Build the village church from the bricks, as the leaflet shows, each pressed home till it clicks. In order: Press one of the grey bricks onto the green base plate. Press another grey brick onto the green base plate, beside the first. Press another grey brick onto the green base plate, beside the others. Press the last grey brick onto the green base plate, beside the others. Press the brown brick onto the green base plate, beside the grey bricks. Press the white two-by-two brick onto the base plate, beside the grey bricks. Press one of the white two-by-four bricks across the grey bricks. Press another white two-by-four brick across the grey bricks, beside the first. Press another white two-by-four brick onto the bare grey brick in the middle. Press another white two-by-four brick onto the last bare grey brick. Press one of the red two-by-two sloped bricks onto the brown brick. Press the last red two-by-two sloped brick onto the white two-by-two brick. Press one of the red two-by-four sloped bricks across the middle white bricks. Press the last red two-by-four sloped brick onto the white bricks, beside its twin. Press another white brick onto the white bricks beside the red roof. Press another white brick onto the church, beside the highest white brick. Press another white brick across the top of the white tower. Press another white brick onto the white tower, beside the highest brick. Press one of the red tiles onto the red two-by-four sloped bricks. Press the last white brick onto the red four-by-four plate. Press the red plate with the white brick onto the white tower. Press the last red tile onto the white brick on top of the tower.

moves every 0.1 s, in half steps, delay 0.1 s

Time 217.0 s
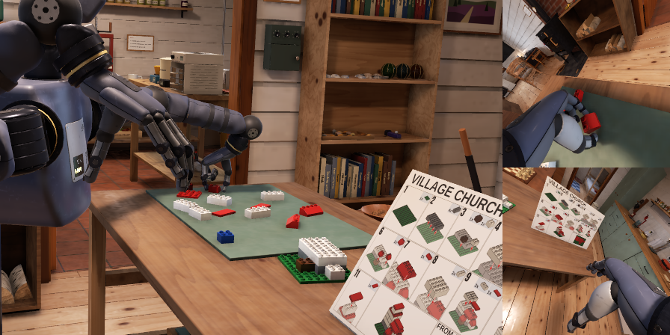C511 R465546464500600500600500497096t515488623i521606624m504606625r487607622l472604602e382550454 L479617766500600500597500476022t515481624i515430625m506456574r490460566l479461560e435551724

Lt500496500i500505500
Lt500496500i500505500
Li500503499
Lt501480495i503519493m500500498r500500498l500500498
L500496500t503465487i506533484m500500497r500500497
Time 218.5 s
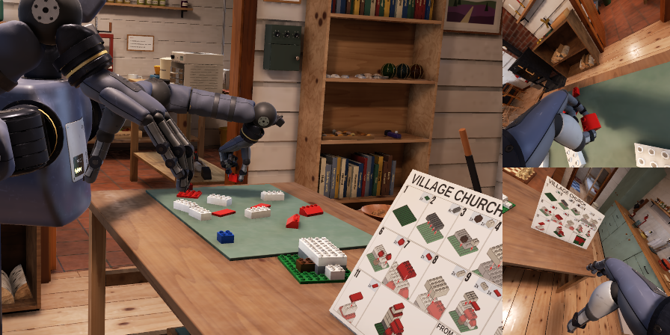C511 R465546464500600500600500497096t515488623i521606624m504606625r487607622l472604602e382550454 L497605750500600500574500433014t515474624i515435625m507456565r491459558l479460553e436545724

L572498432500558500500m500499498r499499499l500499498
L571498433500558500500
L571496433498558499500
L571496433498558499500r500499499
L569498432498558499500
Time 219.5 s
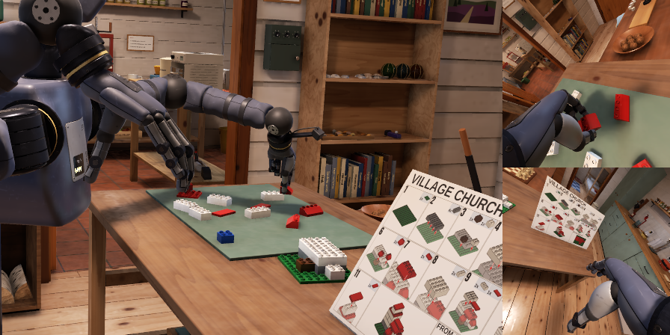C511 R465546464500600500600500497096t515488623i521606624m504606625r487607622l472604602e382550454 L531603712500600500474500403014t515474624i515435625m507455563r490458556l478459551e449542717

L526496419500558500500
L526496419498558499500
L526494419498558499500e506494495
L526494419498558499500e513488490
L526494419498558499500
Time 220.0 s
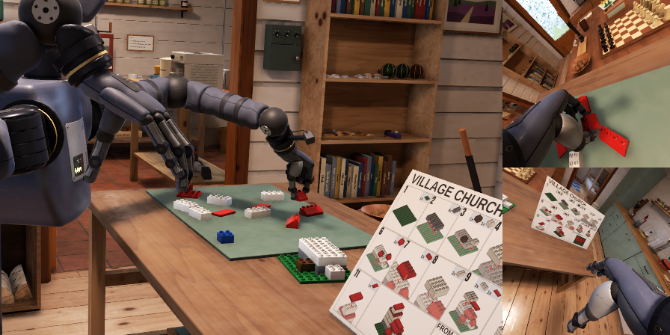C511 R465546464500600500600500497096t515488623i521606624m504606625r487607622l472604602e382550454 L538602690500600500427500431014t515474624i515435625m507455563r490458556l478459551e451541715

L518496443500540500500
L508500476500518500500
hold
hold
hold
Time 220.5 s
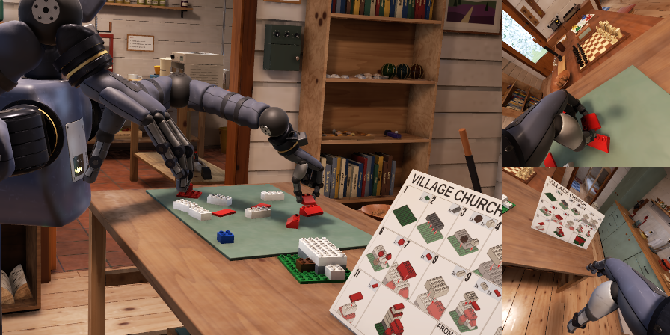C511 R465546464500600500600500497096t515488623i521606624m504606625r487607622l472604602e382550454 L541601680500600500413500451014t515474624i515435625m507455563r490458556l478459551e454540714

hold
L510496467500524500500
L519496432500548500500
L520496415500558500500
L514496412500558500500
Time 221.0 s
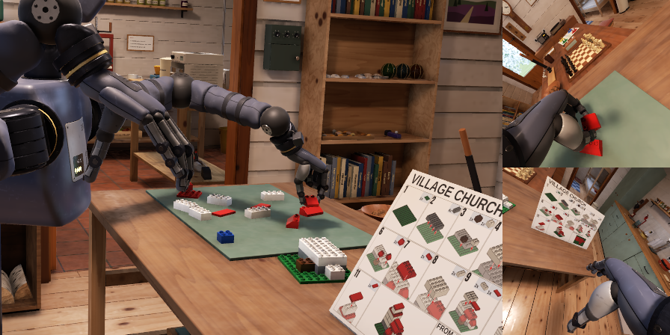C511 R465546464500600500600500497096t515488623i521606624m504606625r487607622l472604602e382550454 L544601668500600500403500477014t515474624i515435625m507455563r490458556l478459551e456540712

L502496411498558499500e521496483
L493498407498558499500e516492485
L486498406498558499500
L483500404500558500500
L481500403499560502500
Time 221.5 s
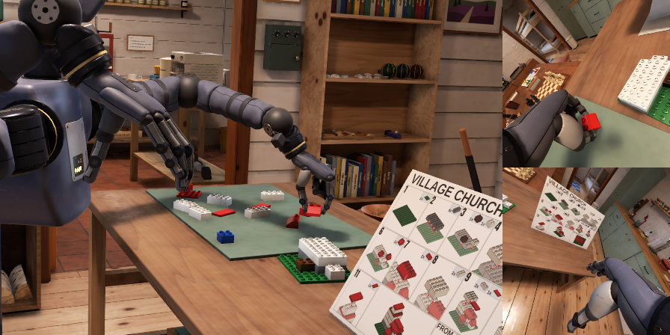C511 R465546464500600500600500497096t515488623i521606624m504606625r487607622l472604602e382550454 L543600646500600500403500526014t515474624i515435625m507455563r490458556l478459551e461540708

L481500403499560502500
L481500405498558499500e531502466
L480500404498558499500
L480500404500558500500
L481500405500558500500
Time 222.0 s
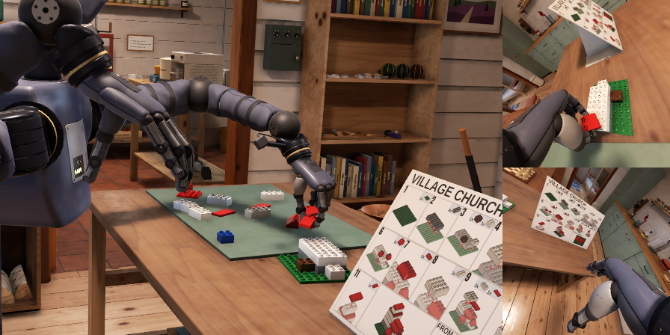C511 R465546464500600500600500497096t515488623i521606624m504606625r487607622l472604602e382551454 L538600620500600500431500573014t515474624i515435625m507455563r490458556l478459551e469541699

L484502412500554500500
L485506421499548502500
L488516440500536500500e527518455
L492526461498524499500e517518471
Re496500499 L496524482498512499500e509516484
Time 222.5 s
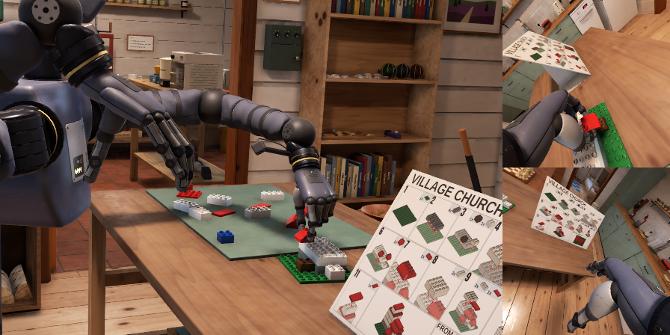C511 R465546463500600500600500497096t515488623i521606624m504606625r487607622l472604602e382550454 L534602599500600501467499595014t515474624i515435625m507455563r490458556l478459551e479547685

L498518496e504512495
Le500506500
L500500500
hold
hold
hold
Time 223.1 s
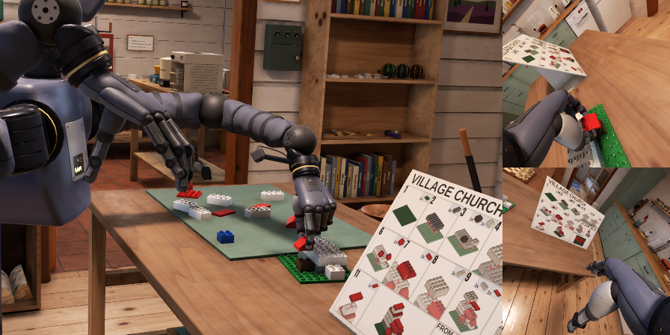C511 R465546464500600500600500497096t515488623i521606624m504606625r487607622l472604602e382550454 L534606598500600500470500596014t515474624i515435625m507455563r490458556l478459551e480549683

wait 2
L505512504500506500500
L508524506500510500500
L509526504
L508518503
L504514501
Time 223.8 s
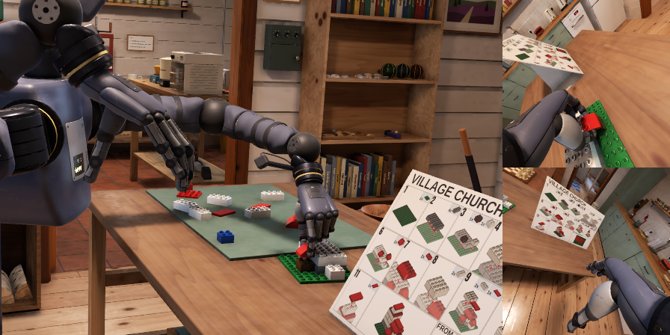C511 R465546464500600500600500497096t515488623i521606624m504606625r487607622l472604602e382550454 L535610599500600500475500597014t515474624i515435625m507455563r490458556l478459551e480552682

L500510500
L500508500
L500506500
L500504500
hold
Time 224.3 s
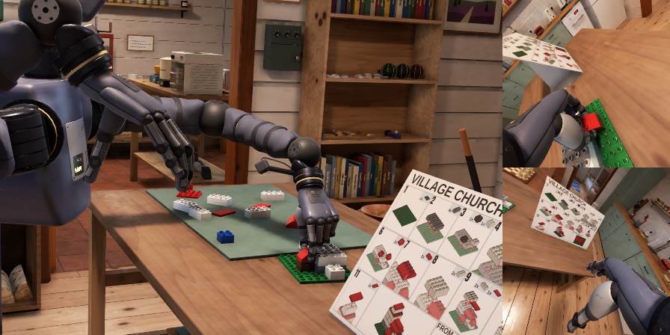C511 R465546464500600500600500497096t515488623i521606624m504606625r487607622l472604602e382550454 L535612599500600500475500597014t515474624i515435625m507455563r490458556l478459551e480554682

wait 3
L500510500
L499516502
L499522502
L500526500
hold
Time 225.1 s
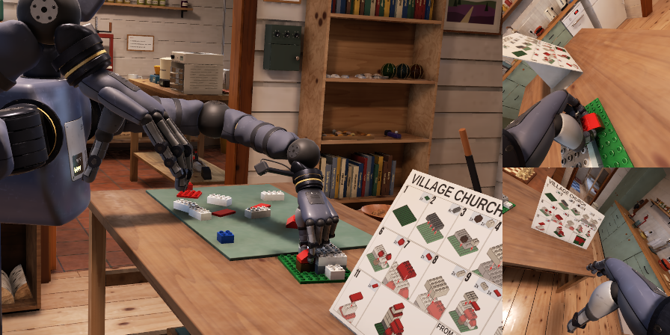C511 R464546464500600500600500497096t515488623i521606624m504606625r487607622l472604602e382550454 L536613598501600500474501597014t515474624i515435625m507455563r490458556l478459551e480555682

hold
L500512500e501496498
L499502502
hold
hold
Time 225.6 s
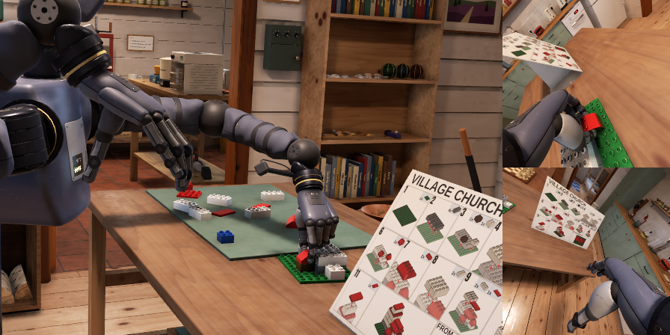C511 R465546464500600500600500497096t515488623i521606624m504606625r487607622l472604602e382550454 L535613599500600500475500597014t515474624i515435625m507455563r490458556l478459551e481554682

L499502502
hold
Lt503468488i506533485
L500502500t501489497i502512497
L500500500t500501500i500499500
Lt500502500i499498500
L500496503t500502500i500497500
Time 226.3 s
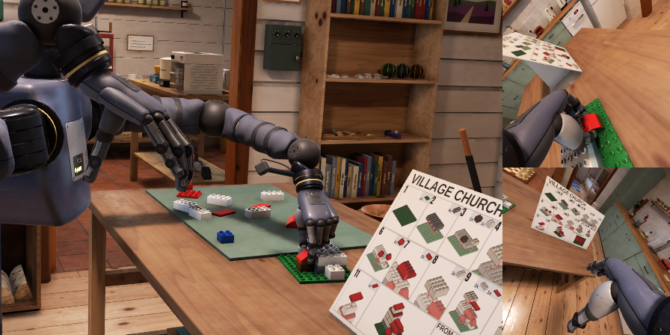C511 R465546464500600500600500497096t515488623i521606624m504606625r487607622l472604602e382550454 L535613598500600500475500597017t515476624i515433625m507455563r490458556l478459551e481554682

L500478507t500503500i500496500
L500460520500498500500t500510500i500488500m500501505r500500503l500500503
L497458553500494500500t500513500i500481499m500502507r500501504l500501503
L495466586500490500500t500510500i500486499m500501509r500502507l501502506e466482565
L492482612500488500500i500495500l500501504e452486574
